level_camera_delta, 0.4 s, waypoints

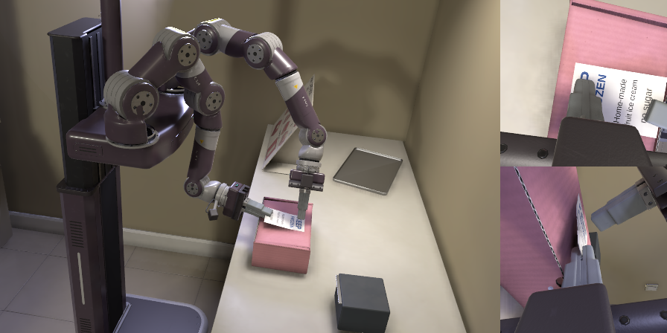R 110 772 1193, 93 16 -33, 16 -99 -2, 0. L 203 755 1172, -7 88 -46, -99 -1 13, 0. Base. Camera 1667, 4 46 89, 100 -8 0

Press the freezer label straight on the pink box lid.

R500500501500500500499 L499518497500500499500 B500500500
